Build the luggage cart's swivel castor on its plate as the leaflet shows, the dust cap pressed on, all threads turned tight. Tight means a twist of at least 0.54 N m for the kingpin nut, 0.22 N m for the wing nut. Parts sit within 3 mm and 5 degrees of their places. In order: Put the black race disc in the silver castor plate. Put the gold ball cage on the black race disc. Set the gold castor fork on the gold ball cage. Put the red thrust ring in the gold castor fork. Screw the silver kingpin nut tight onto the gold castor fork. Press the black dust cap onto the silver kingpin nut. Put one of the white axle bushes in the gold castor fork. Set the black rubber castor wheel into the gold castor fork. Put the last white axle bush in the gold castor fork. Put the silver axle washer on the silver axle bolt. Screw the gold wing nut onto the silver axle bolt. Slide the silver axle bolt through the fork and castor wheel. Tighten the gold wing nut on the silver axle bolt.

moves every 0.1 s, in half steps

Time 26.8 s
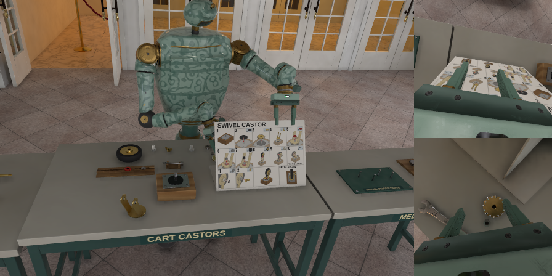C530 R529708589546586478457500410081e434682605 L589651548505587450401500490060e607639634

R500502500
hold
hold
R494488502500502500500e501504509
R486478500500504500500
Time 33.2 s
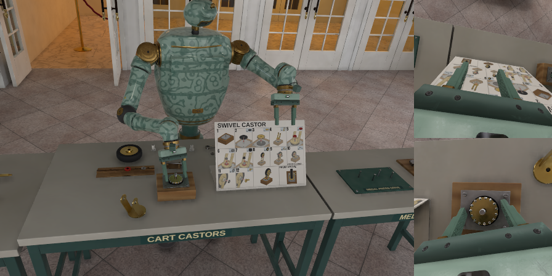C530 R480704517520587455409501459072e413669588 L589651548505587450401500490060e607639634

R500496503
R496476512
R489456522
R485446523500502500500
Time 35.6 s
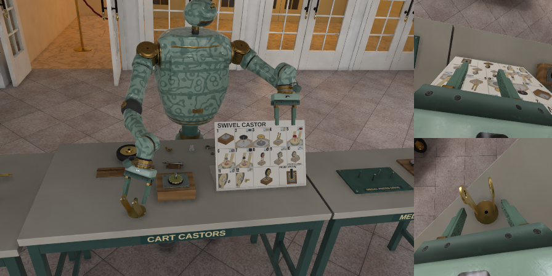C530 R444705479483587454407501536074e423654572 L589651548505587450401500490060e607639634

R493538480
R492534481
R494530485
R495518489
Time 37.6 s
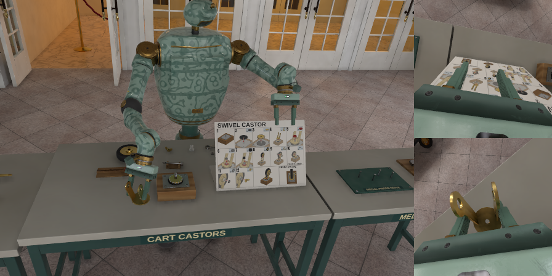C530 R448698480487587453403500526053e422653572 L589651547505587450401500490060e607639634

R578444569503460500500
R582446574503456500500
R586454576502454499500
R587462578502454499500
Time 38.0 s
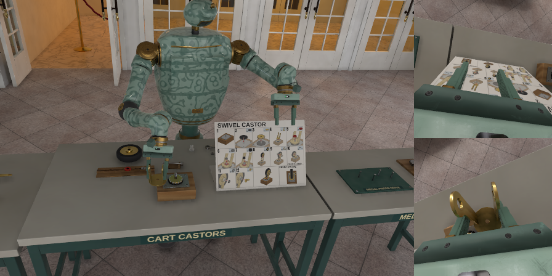C530 R465687496502587452400500495053e418659577 L589651548505587450401500490060e607639634

R582472574499456498500
R575480565499460498500
R551498545499472498500
R527512525499486498500
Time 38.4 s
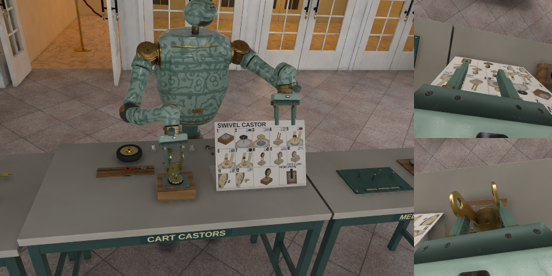C530 R480683509515587453405500469053e419662579 L589651548505587450401500490060e607639634

R510512510500494500500
hold
R500496503
hold
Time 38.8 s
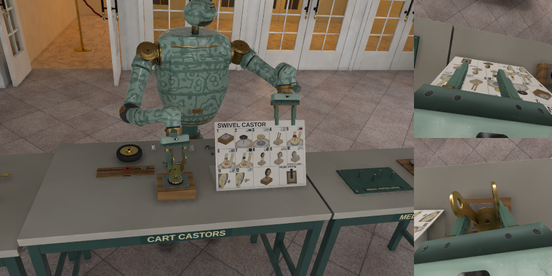C530 R482685511517587454406500465053e419663580 L589651547505587450401500490060e607639634

R500498500
R503504498
R506512498
R504520499497500500500
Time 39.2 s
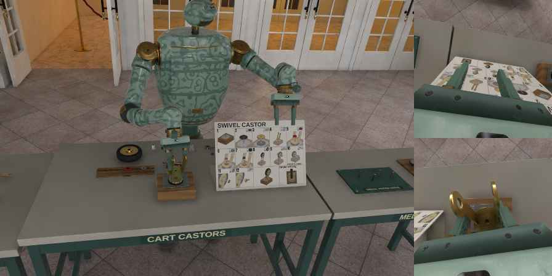C530 R482687511517587454406500465053e419663580 L589651547505587450401500490060e607639634

R501526502
R500528503
R498530501
R500518503
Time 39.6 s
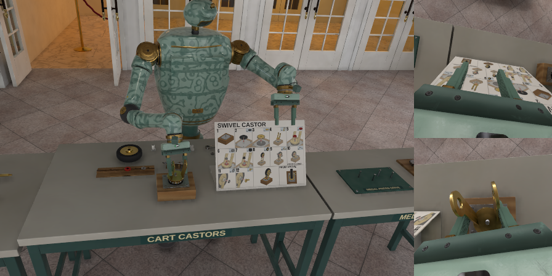C530 R483694511517586453406500465053e418665582 L589651547505587450401500490060e607639634

hold
hold
hold
R500498500500500500517
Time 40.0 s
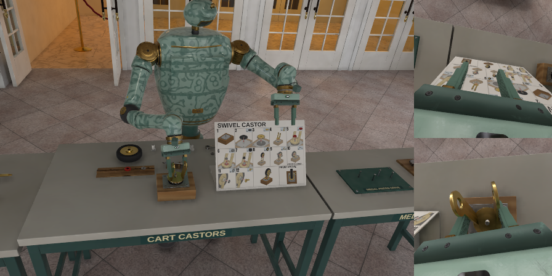C530 R483695511517586452406500465055e418665582 L589651547505587450401500490060e607639634

hold
hold
hold
R498496504
R495476513
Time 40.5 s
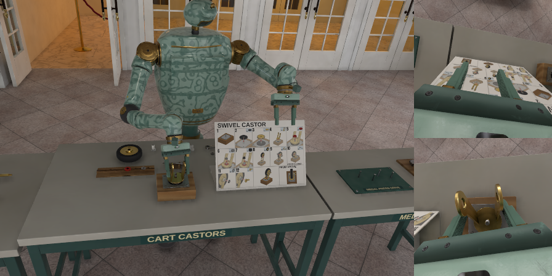C530 R483694511517586452406500465069e418665582 L589651548505587450401500490060e607639634

R493454525e494500502
R490440531e493500500
R487434536e490496497
R480436541503500500500
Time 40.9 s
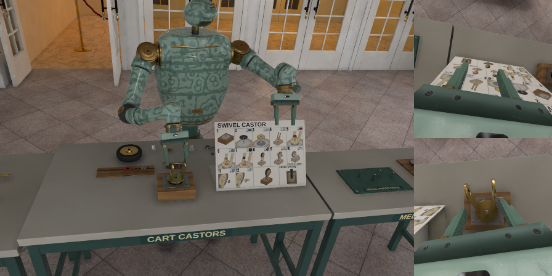C530 R480682517517586452406500465069e416665582 L589651548505587450401500490060e607639634

R468444545506500501500
R443478550512500504500
R418512553518498505500
R403538554522498507500e418498540
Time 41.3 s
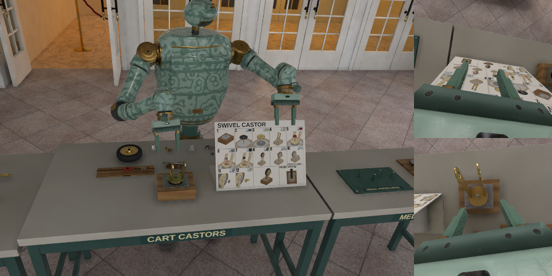C530 R468677528516590459406501465069e405663584 L589651548505587450401500490060e607639634

R399552554525500507476e419496548
R398558553527500508500e421490551
R398560550529498509500e425484550
R395558549528498512500e432478546
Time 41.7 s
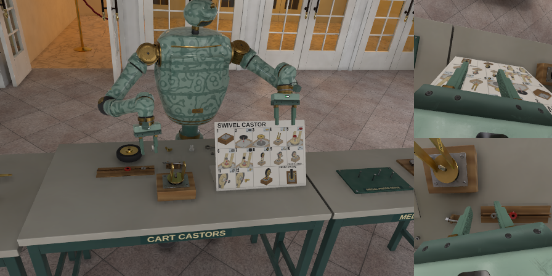C530 R446689538511597476407502464045e388661595 L589651548505587450401500490060e607639634

R395552549528500512500e437474542
R400544546528500512500e447470535
R411538541525500512500e458472527
R441536527517500507500e478490521
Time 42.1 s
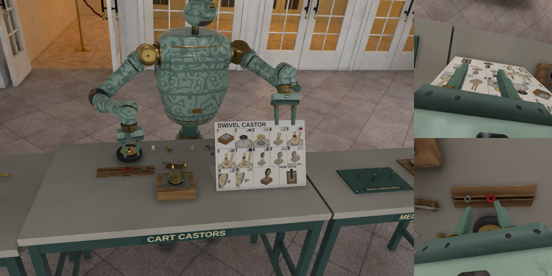C530 R425700548502600496407501464045e376655604 L589651548505587450401500490060e607639634

R470536514508500504500e498508514
R492522506
R500506503501500502500
hold
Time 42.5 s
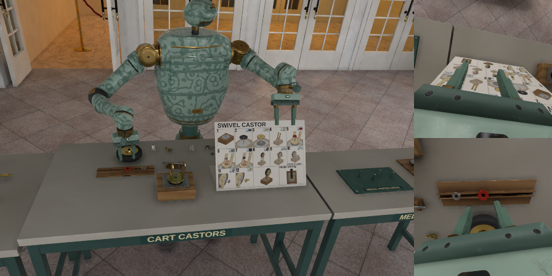C530 R421705549500600500407500464045e375657606 L589651548505587450401500490060e607639634

hold
R497516500500500500496
R496534498
R497542500
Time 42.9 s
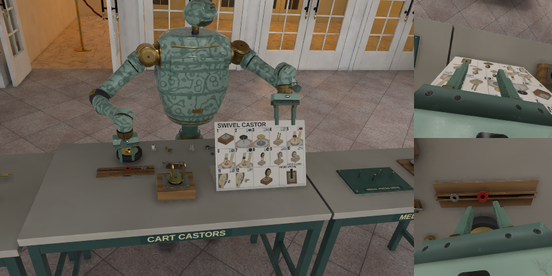C530 R421709549500600500407500464041e376659607 L589651548505587450401500490060e607639634

R497542500498500501500
R500538500
R501532502
R498520501e511514509
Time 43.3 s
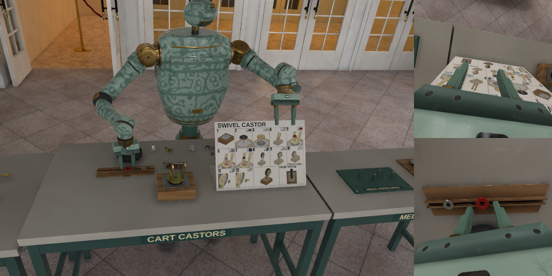C530 R420717549500600500407500464041e379663609 L589651548505587450401500490060e607639634

R500508500500500500460
R500502500500500500460
R500500500500500500460
hold
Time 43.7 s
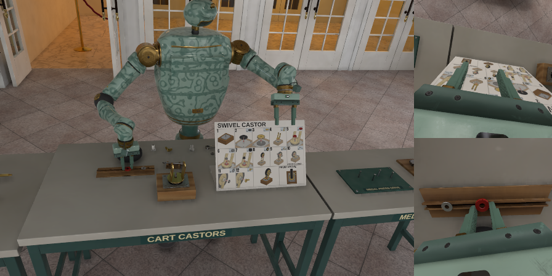C530 R420719549500600500407500464026e380664609 L589651548505587450401500490060e607639634

hold
hold
R500472500
R503446500
R518438495
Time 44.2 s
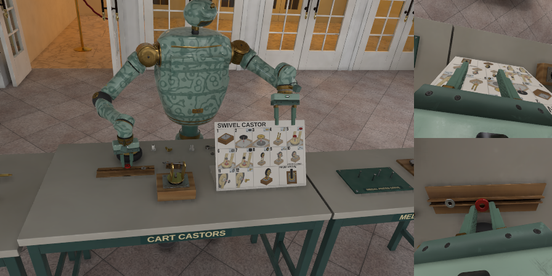C530 R421713549500600500407500464026e378661608 L589651548505587450401500490060e607639634

R539442490500502500500
R569448480
R595452472e557502428
R607452468e571502423
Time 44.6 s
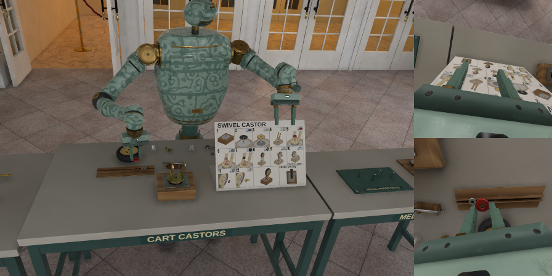C530 R435701545500600500407500464026e384659596 L589651548505587450401500490060e607639634

R609452467e575492423
R609450467e579484425
R607452468
R605458465e581466435
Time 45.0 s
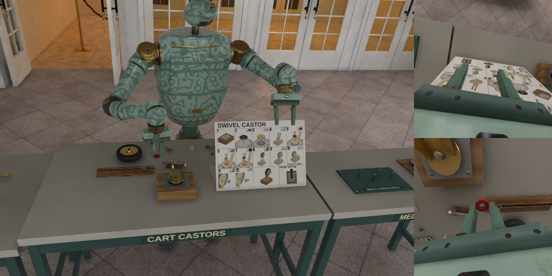C530 R459690538499600500407500464026e402655579 L589651548505587450401500490060e607639634

R597468461e583466444
R573496451
R546524443
R527538444
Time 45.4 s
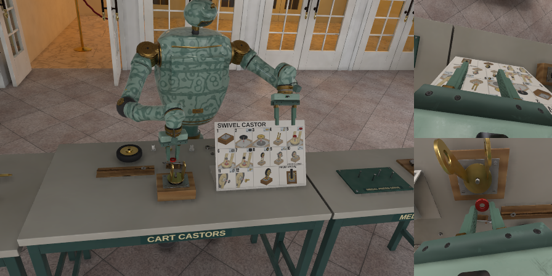C530 R476689528499600501407500464026e420652571 L589651548505587450401500490060e607639634

R517536451
R508524473
hold
R497502500
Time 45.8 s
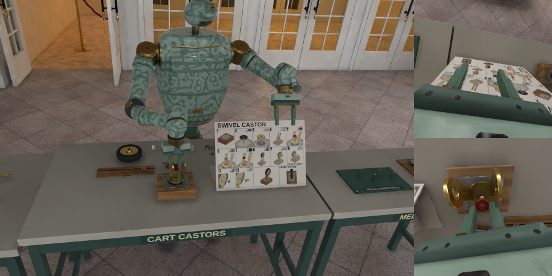C530 R479694521500600500407500464026e427653571 L589651548505587450401500490060e607639634

R497500500
hold
hold
hold
R502512499500504500500
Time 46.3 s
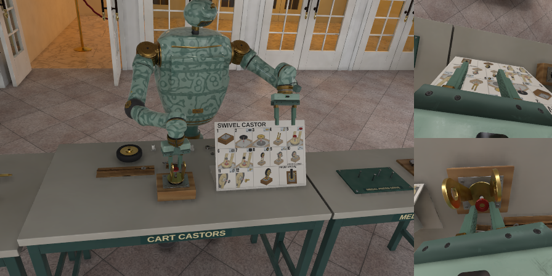C530 R479694521500600500407500464026e427653571 L589651548505587450401500490060e607639634

R503524498500508500500
R502526499499508498500
R501522502
R500516503
